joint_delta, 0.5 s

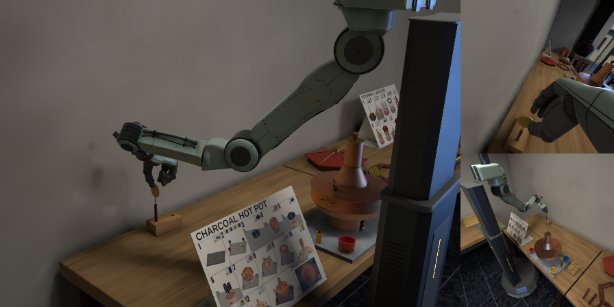R joints -23 38 60 -44 -106 119, 708 88 201, 26 -12 -96, -19 -98 7, 18, tips 20 37 148, 30 74 150, 8 75 149, -13 48 80. Torso joints 724. Base. Camera -448 1199 872, 57 -75 -34, -79 -61 2

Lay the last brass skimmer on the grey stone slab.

R510512434511560518487t500507500i500493500m500492500r500500500 B500500500
